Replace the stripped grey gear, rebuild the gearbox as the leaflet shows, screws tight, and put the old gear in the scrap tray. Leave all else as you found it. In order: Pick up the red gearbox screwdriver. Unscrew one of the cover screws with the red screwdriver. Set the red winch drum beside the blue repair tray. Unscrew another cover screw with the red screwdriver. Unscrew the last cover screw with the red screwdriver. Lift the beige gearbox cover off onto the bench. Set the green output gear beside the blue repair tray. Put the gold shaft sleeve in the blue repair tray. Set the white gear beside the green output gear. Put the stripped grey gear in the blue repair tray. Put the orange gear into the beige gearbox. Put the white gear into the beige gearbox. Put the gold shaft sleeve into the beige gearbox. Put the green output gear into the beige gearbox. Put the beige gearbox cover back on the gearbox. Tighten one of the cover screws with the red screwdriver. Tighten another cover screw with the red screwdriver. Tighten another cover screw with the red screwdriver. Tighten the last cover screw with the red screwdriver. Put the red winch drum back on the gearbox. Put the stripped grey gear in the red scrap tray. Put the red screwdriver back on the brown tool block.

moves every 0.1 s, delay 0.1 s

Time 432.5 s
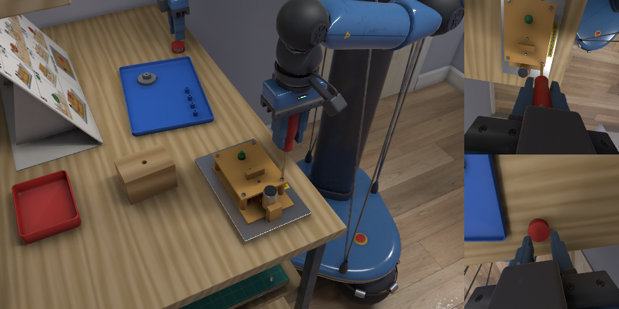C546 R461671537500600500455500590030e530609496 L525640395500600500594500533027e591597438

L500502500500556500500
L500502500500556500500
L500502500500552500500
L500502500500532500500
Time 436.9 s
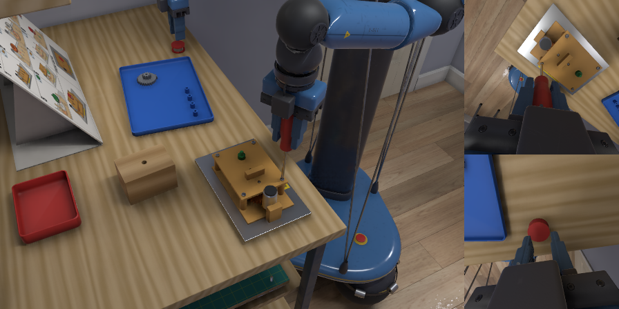C546 R461671537500600500455500590030e530609496 L525640396500600500422500563027e591597438

L500502500500556500500
L500502500500556500500
L500502500500556500500
L500502500500556500500
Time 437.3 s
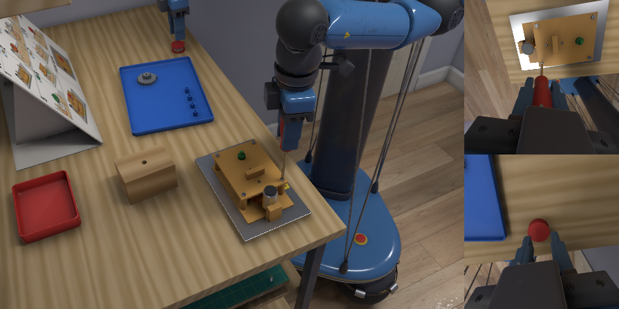C546 R461671537500600500455500590030e530609496 L525640396500600500496500600027e591597438

L500502500500556500500
L500502500500556500500
L500502500500556500500
L500502500500556500500
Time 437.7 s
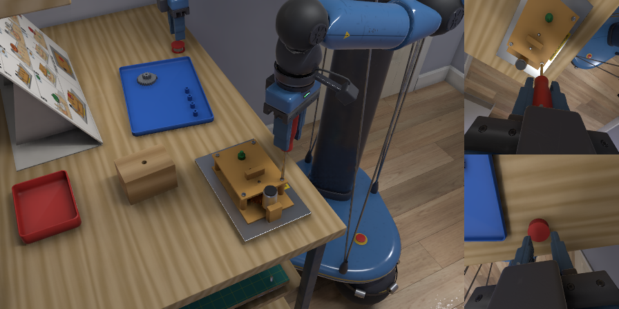C546 R461671537500600500455500590030e530609496 L525640396500600500572500569027e591597438

L500502500500556500500
L500502500500555500500
L500502500500556500500
L500502500500556500500
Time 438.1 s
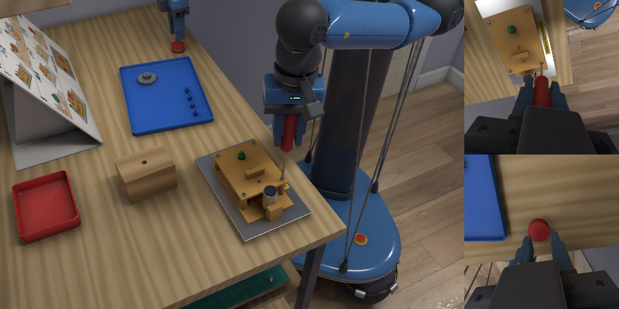C546 R461671537500600500455500590030e530609496 L525640396500600500600500492027e591597438

L500502500500552500500
L500502500500532500500
L500502500500512500500
hold
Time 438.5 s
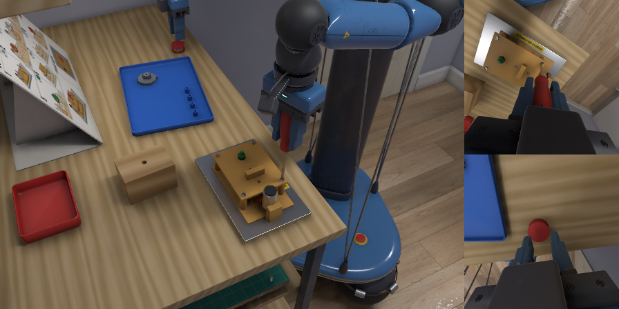C546 R461671537500600500455500590030e530609496 L525640396500600500572500430027e591597438

hold
L500498500501497500500
L500495500501491500500
L500494500500472500500
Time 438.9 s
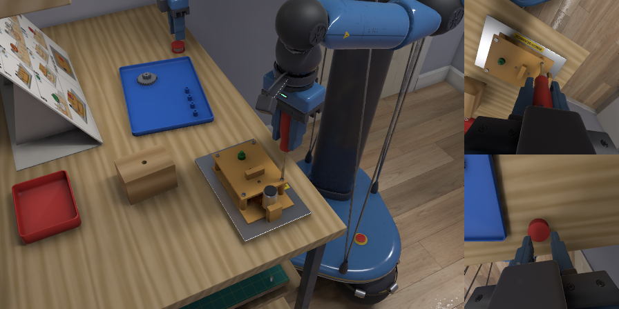C546 R461671537500600500455500590030e530609496 L525640396500600500571500430027e591597438

L501497500500453500500
L501499500500445500500
L501500500500444500500
L500500500500444500500
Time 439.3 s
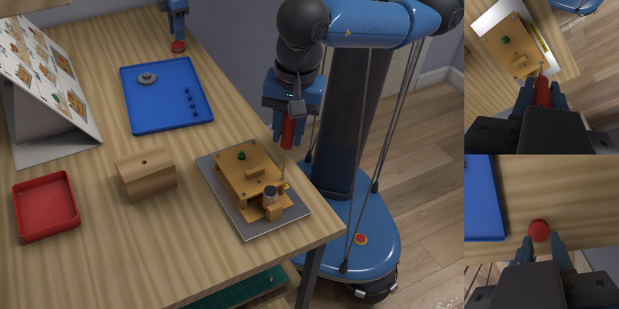C546 R461671537500600500455500590030e530609496 L525639395500600500599500485027e591597437

L500500500500443500500
L500499500500444500500
L500499501500444500500
L500500501500443500500
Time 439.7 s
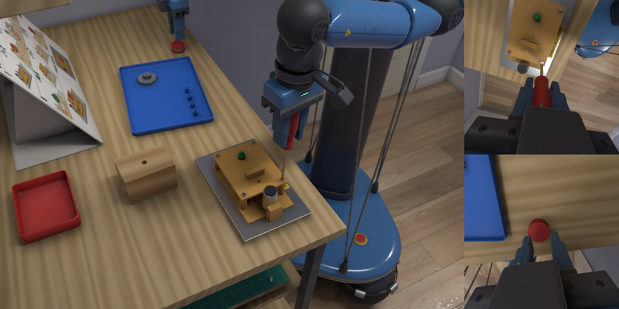C546 R461671537500600500455500590030e530609496 L525639395500600500576500565027e591597438

L501500501500443500500
L501499500501443500500
L500499500501444500500
L500500500500444500500
